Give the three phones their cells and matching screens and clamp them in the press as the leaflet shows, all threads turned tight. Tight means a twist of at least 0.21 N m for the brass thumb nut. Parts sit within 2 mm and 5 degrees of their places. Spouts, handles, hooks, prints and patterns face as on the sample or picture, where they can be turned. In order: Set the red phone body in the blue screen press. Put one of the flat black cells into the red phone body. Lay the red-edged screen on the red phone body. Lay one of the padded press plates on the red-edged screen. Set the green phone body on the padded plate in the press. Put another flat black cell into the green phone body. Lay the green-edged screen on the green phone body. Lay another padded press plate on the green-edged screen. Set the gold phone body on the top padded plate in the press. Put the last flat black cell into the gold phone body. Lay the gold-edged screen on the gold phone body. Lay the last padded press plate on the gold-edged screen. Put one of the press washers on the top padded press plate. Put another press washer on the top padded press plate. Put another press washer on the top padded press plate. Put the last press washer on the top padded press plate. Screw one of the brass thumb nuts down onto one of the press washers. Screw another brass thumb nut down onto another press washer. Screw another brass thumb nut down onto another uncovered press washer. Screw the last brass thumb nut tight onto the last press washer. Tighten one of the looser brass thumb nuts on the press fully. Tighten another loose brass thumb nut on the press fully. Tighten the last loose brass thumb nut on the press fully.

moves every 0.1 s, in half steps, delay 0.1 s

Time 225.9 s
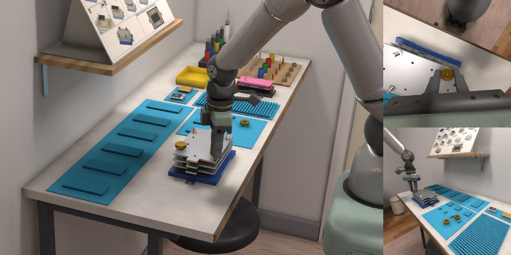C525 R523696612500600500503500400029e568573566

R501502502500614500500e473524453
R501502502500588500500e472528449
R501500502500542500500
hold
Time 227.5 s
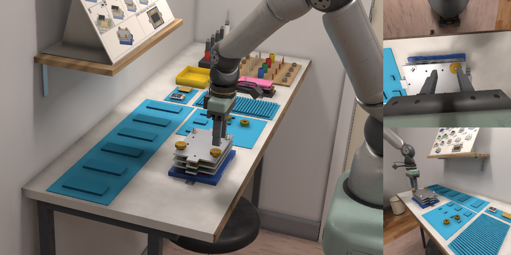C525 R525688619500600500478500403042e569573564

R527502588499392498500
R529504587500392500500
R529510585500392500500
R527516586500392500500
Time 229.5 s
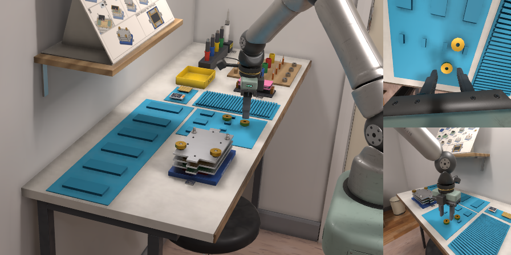C525 R549704694500600500508500600042e582589630

hold
R500514500
R500528500
R500532500501502498500
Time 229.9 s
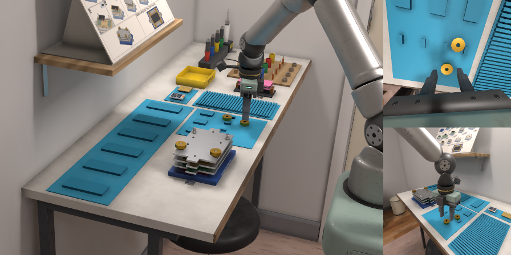C525 R550706693500600500508500600042e581589631

R499526498
R499520498500500500500
R500514500
hold
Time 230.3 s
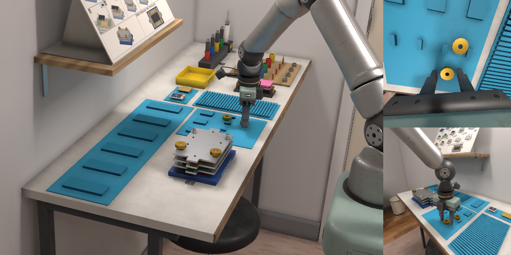C525 R550711693500600500509500600042e579592633

hold
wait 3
R500500500500500500479
hold
hold
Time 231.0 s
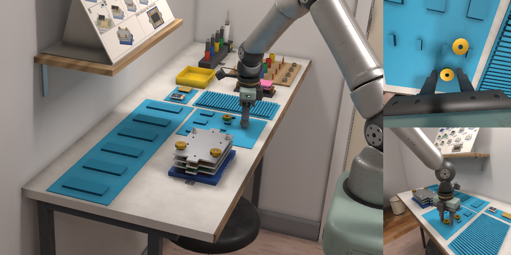C525 R549712693500600500509500600030e579592633

hold
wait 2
R499474498500472500500
R498448494500440500500
R494436479500416500500e531462475
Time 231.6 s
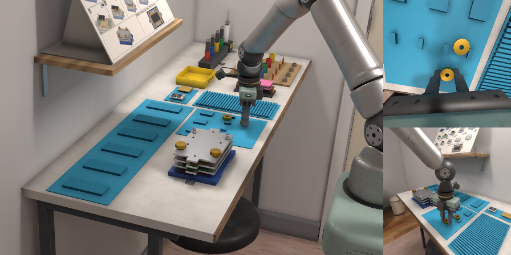C525 R549710693500600500500500600028e581591633

R487440458500400500500
R480452431500392500500
R474466416500392500500
R470474409499392498500
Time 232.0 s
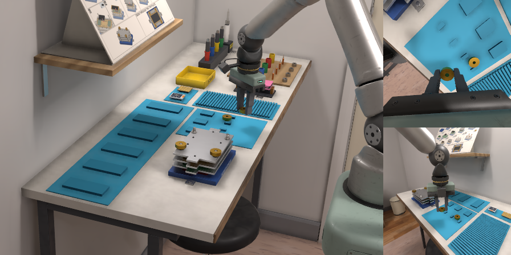C525 R547697684500600501433499575028e588582626

R469474405499392498500
R471476404498392501500
R471482406498392501500
R471488406498392501500
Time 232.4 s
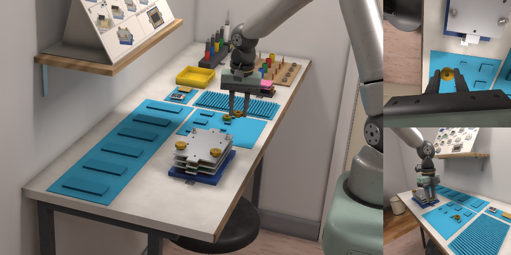C525 R540691663500600501400500501028e593575617

R472494408500396500500
R475498420500410500500
R479502437500428500500
R488508462498450501500
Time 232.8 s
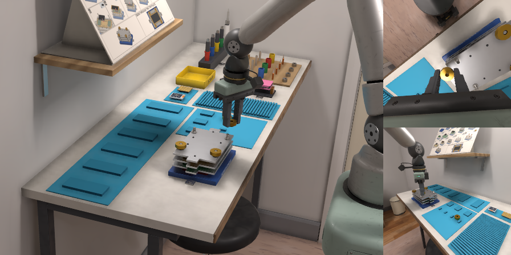C525 R534690644500600501428501431028e595571612

R493512483498468501500e504508522
R499510496500484500500e506508521
R500504500500496500500
hold
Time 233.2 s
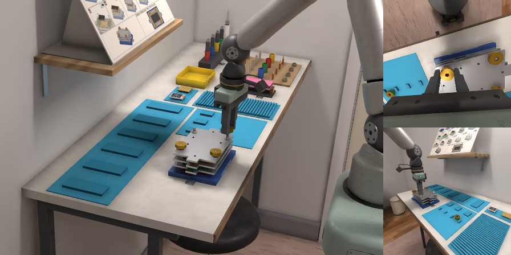C525 R532692638500600501450500414028e595572615

hold
hold
hold
R500506500
R500510500e499506513
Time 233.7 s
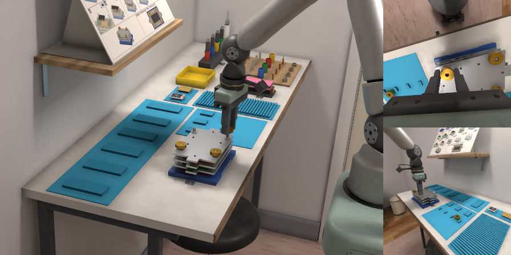C525 R532692638500600500450500414028e595572615

R500514500e500510516
R500514500500508500500e499508513
R500510500500548500500e491502496
R500504500500590500500e482494480
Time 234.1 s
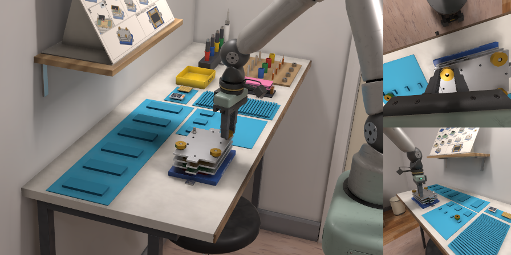C525 R532695638500600500443500418028e595574618

R500502500502608499504
R500502500500612500500
R500502500500612500500
R500502500499610498500
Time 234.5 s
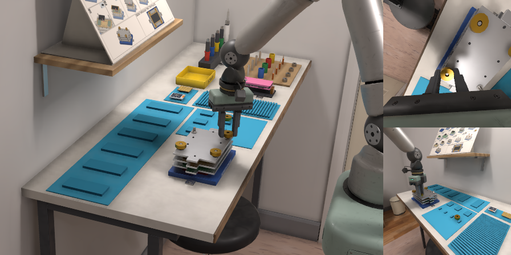C525 R532695638500600500401500485027e591572613

R500502500499612498500
R500502500500612500500
R500502500500612500500
R500502500499612498500
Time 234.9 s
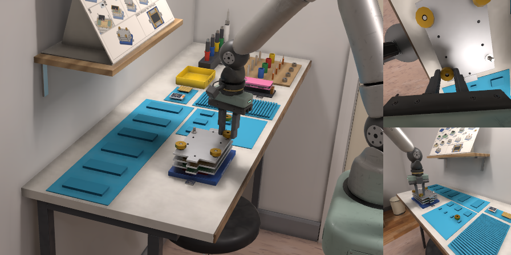C525 R532695638500600500424500564027e587571607

R500502500500610500500
R500502500500610500500
R500502500500612500500
R501502502500612500500
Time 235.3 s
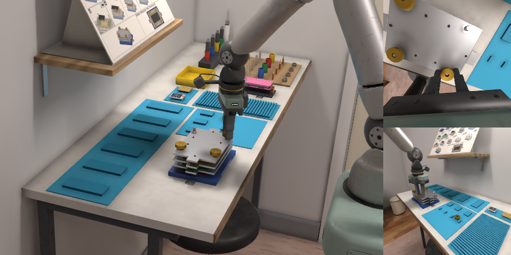C525 R532695638500600500498500600027e583571602

R501502502500612500500
R501502502500612500500
R501502502500610500500
R501502502500610500500
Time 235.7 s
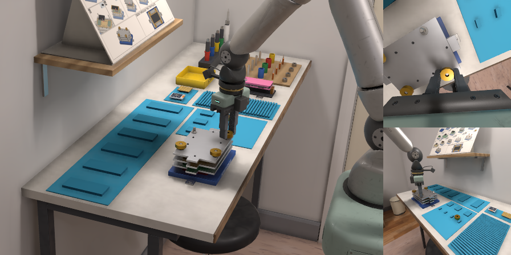C525 R532695638500600500574500567027e579571598

R501502502500612500500
R501502502500612500500
R501502502500610500500
R501502502500612500500
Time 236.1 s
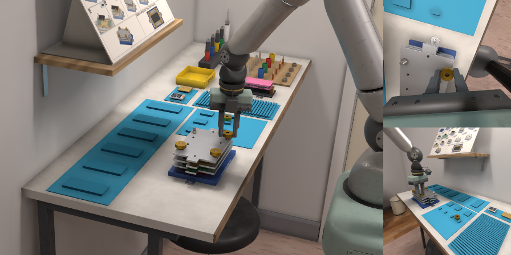C525 R532695638500600499599500489027e576571593

R501502502500612500500
R501502502500612500500
R501502502500612500500
R501502502500612500500
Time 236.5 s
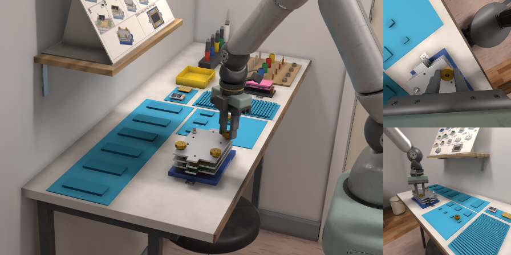C525 R532695638499600500556500417027e572572588

R501502502502610499500
R501502502502610499500
R501502502500612500500
R501502502500612500500
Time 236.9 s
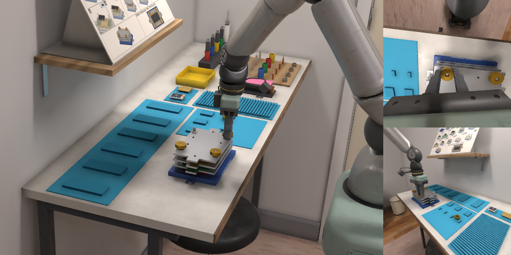C525 R532695638499600500475500403027e567574582

R501502502500610500500e463522460
R502502501499602498500e446536444
R501502502501564498500
R501502502502522499500
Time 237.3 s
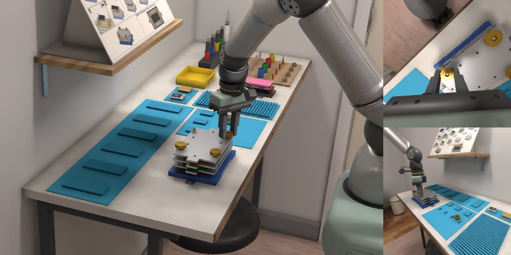C525 R532695638500600500414500448027e558579573

hold
hold
R501502502500500500510
R501502502500500500509
